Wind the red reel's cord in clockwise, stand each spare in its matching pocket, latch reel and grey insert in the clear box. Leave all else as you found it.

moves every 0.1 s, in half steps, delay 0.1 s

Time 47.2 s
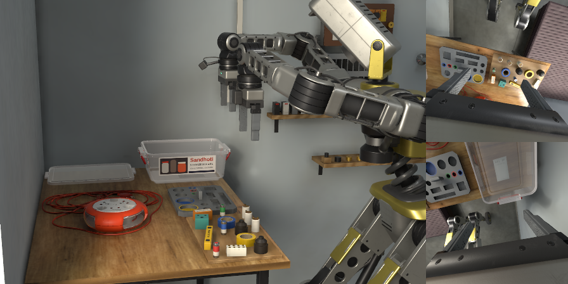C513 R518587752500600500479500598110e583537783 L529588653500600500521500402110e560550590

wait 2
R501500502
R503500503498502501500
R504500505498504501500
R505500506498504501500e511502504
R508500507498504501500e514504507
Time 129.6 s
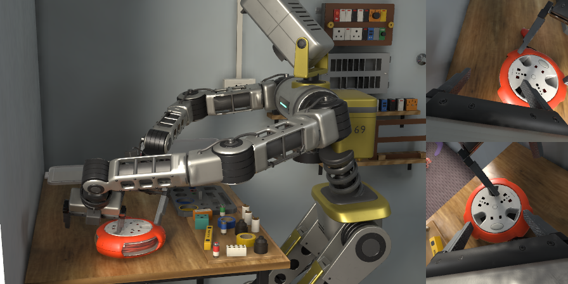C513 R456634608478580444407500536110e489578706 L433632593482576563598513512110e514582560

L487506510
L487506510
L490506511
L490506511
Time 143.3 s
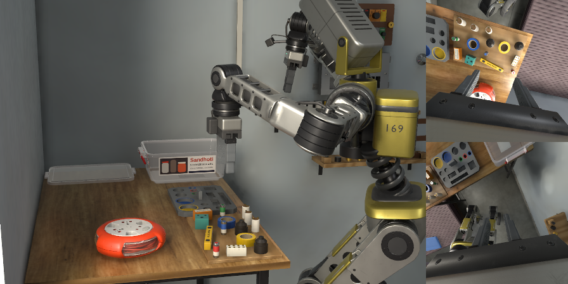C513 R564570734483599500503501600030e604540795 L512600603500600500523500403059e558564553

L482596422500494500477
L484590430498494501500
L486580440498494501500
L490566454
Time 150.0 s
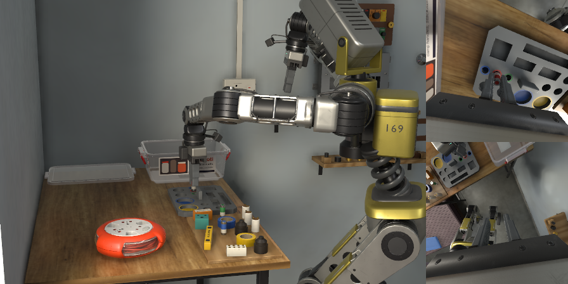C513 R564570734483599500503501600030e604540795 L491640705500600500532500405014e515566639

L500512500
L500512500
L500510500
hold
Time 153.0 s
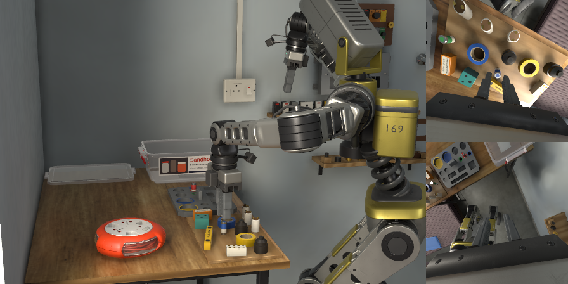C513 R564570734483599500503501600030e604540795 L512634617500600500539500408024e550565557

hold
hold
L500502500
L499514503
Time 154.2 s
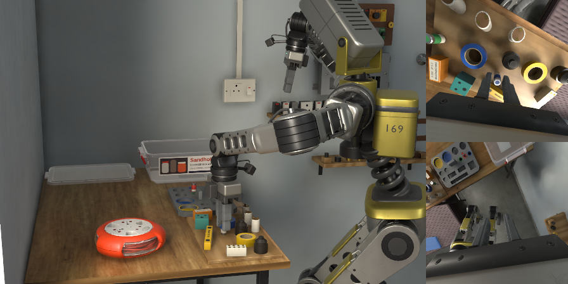C513 R564570734483599500503501600030e604540795 L512641618500600500539500408024e548566558

hold
hold
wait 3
L497478512500496500500e492488506
L494458529500492500500e479478516
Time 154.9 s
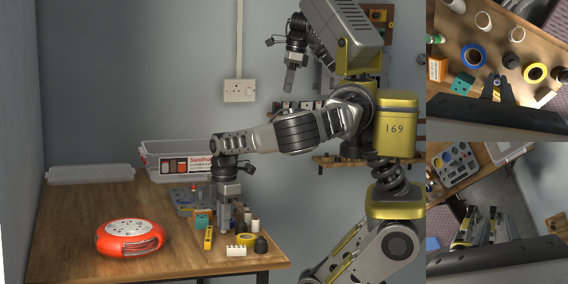C513 R564570734483599500503501600030e604540795 L512641618500600500539500408014e548566558

L484458567500482500500
L475472599500472500500
L471482619500468500500
L470488623500466500500
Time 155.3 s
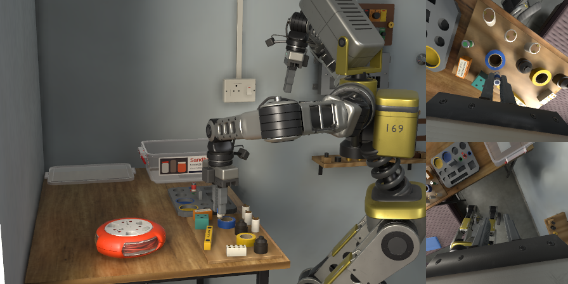C513 R564570734483599500503500600030e604540795 L509634631500600500551500414014e537560567

L471490625502466499500e426474613
L469488626502466499500e438478616
L469486626501466502500
L469488626501466502500
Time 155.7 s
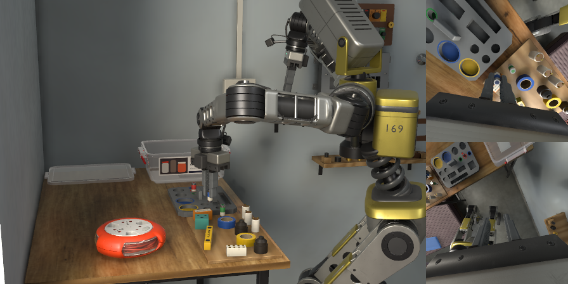C513 R564570734483599500503500600030e604540795 L502631657501600500570499429014e521555591

L470490623500466500500
L469488624500464500500
L469488624501466502500
L470490621503468501500
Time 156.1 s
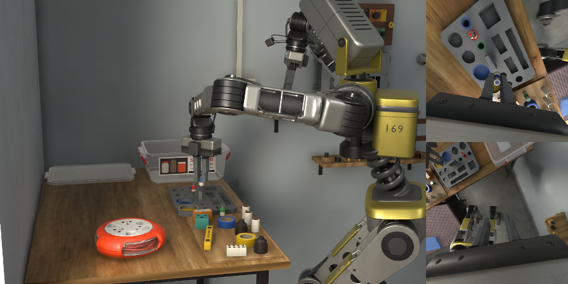C513 R564570734483599500503500600030e604540795 L496629684501600499586499449014e514556617

L474500606503470501500
L476508588501474502500
L483524560501482502500
L489538538501490502500
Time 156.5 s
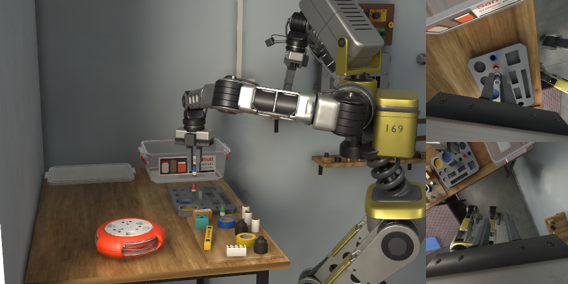C513 R564570734483599500503500600030e604540795 L491628707501600500595499470014e516560641

L492548517
L496548506
L497530499500500500500
hold
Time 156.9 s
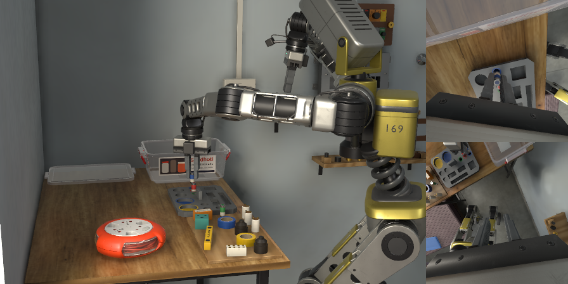C513 R564570734483599500503500600030e604540795 L489637712500600500597500474014e518566648

hold
L500500500
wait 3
L500502500
L500504500
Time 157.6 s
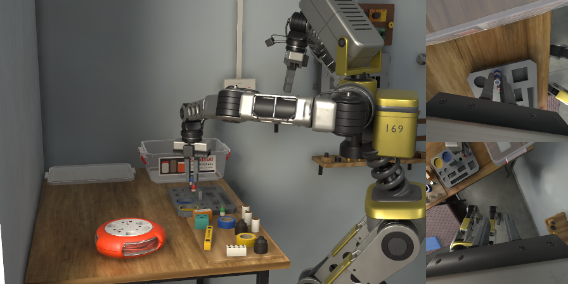C513 R564570734483599500503501600030e604540795 L489639712500600500597500474014e518567648

L500506500
L499506498
L499506498
L500508500
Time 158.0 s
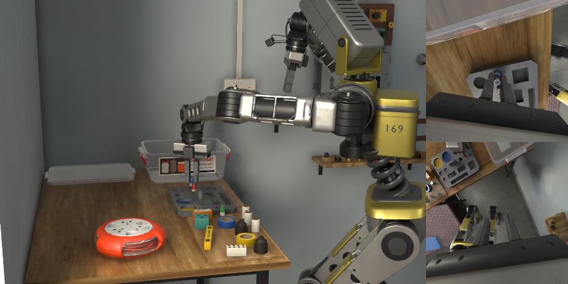C513 R564570734483599500503501600030e604540795 L489640712500600500597500474014e518568648

L500510500
L500512500
L500512500
hold
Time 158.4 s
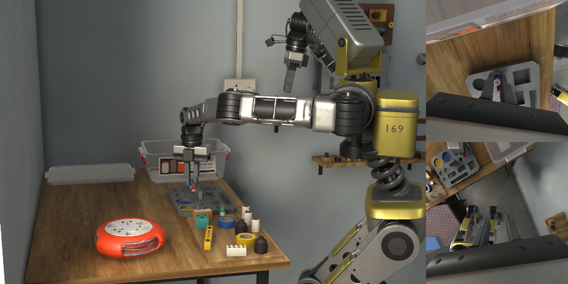C513 R564570734483599500503501600030e604540795 L489642712500600500597500474014e518569648

hold
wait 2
L500502500500500500507
hold
hold
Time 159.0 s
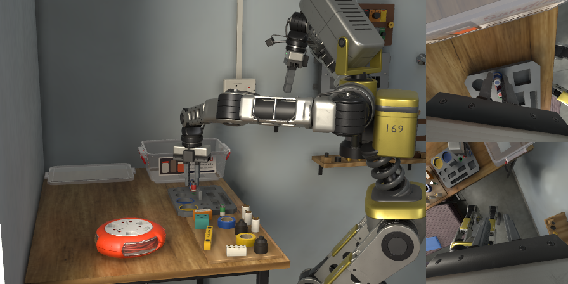C513 R564570734483599500503501600030e604540795 L489643712500600500597500474021e518569648

hold
L500492500
L501468497
L505446487
L518448452e483450438
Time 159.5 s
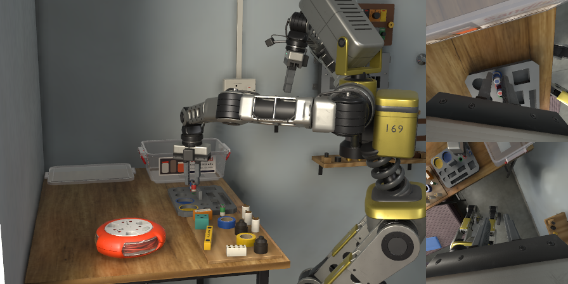C513 R564570734483599500503501600030e604540795 L489640712500600500597500474021e518568648

L529464414500498500500e479446400
L538480390
L543494382500498500500
L546500378
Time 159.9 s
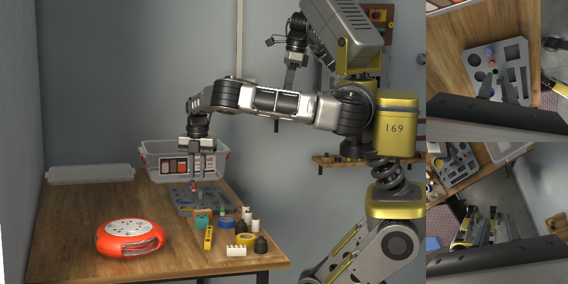C513 R564570734483599500503501600030e604540795 L493632699500600501597500475021e514558629

L545502376499498498503
L546502378
L545504381497498499500
L540504394e537494402
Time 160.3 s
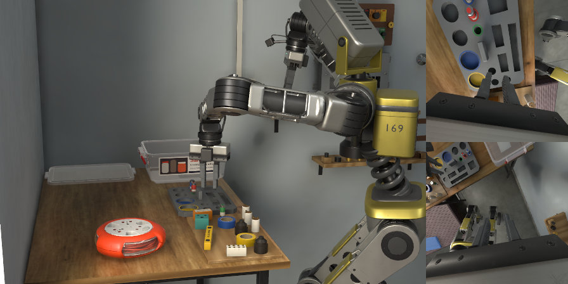C513 R564570734483599500503501600030e604540795 L504632671500600501597500476024e517554603

L532508411497498499500e536498420
L523514435e528506441
L516520458499498498500e518510463
L508516479
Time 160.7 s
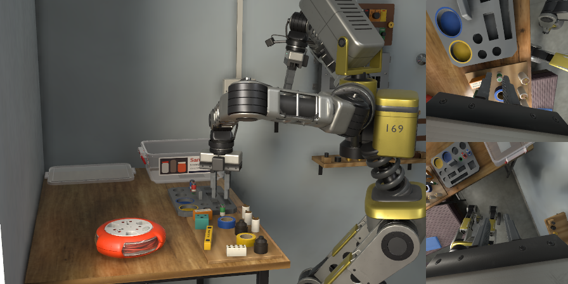C513 R564570734483599500503501600030e604540795 L511633652500600500597500477024e524554585

hold
hold
hold
hold
L499512503
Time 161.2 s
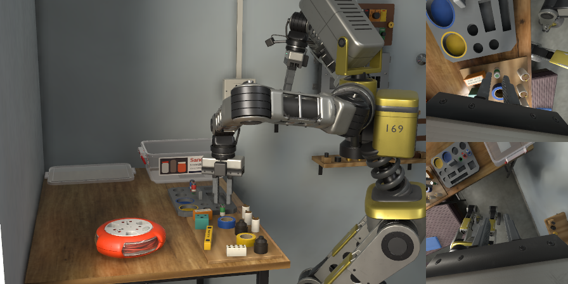C513 R564570734483599500503501600030e604540795 L512635649500600500598500478024e525555583

L499526503
L499530503
L500524500
L500514500
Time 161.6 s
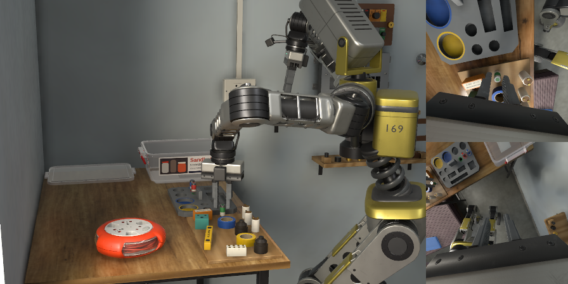C513 R564570734483599500503501600030e604540795 L512639650500600500598500478024e524557584

L500506500
L500502500
L500502500500500500488
hold
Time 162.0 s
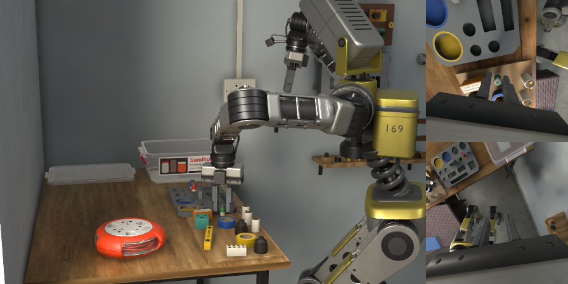C513 R564570734483599500503501600030e604540795 L512641650500600500598500478024e524558585

hold
hold
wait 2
L497478508
L491458524
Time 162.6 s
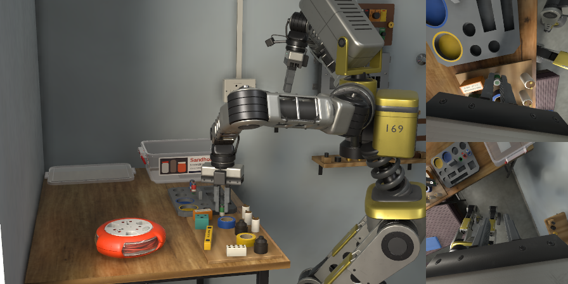C513 R564570734483599500503501600030e604540795 L512641650500600500598500478014e524558585

L476454559
L464464589
L455474608500502500500
L454478611e469492611
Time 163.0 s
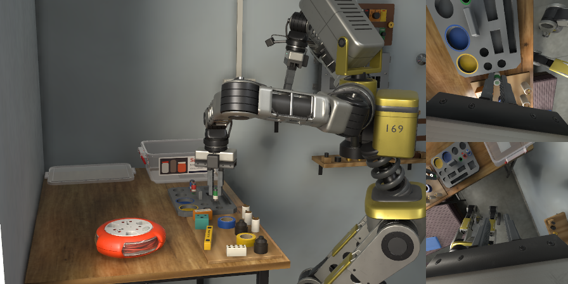C513 R564570734483599500503500600030e604540795 L506632664500600500598500478014e520554594

L454480611e478494611
L455482608
L461492597501500502500
L468502578
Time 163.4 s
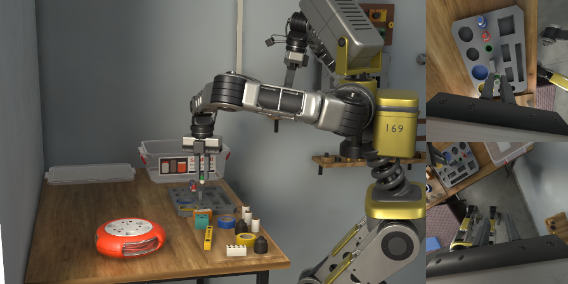C513 R564570734483599500503500600030e604540795 L496628687500600500597499477014e515554618

L476520553
L484536533
L492546517
L497546503
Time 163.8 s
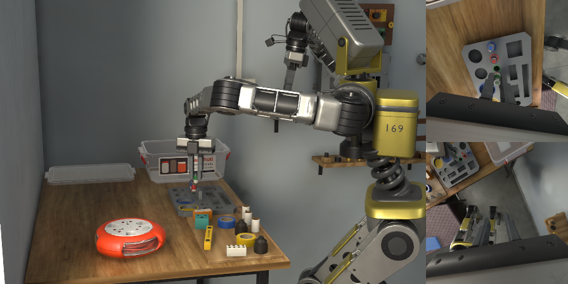C513 R564570734483599500503500600030e604540795 L492632697500600500597500477014e514559631

L499530498
hold
hold
hold
hold
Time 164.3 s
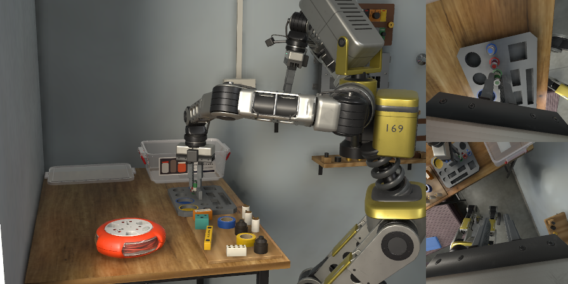C513 R564570734483599500503501600030e604540795 L492639698500600500597500477014e514562633

L500500500
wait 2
L500502500
L500504500
L500504500
L500506500
L500508500
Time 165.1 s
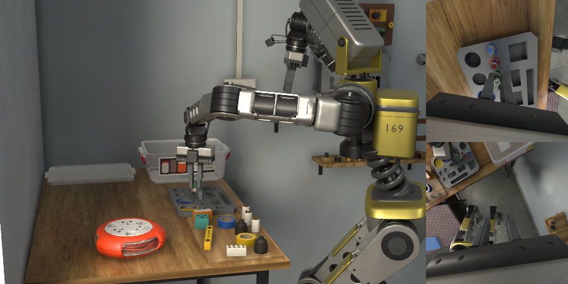C513 R564570734483599500503501600030e604540795 L492639698500600500597500477014e514563633

L500510500
L500510500
L500510500
L500510500
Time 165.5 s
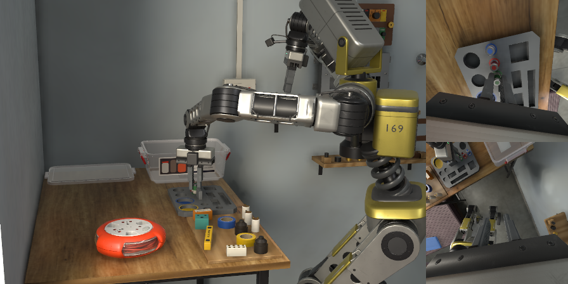C513 R564570734483599500503501600030e604540795 L492641698500600500597500477014e514564633

hold
hold
L502502499500500500507
hold
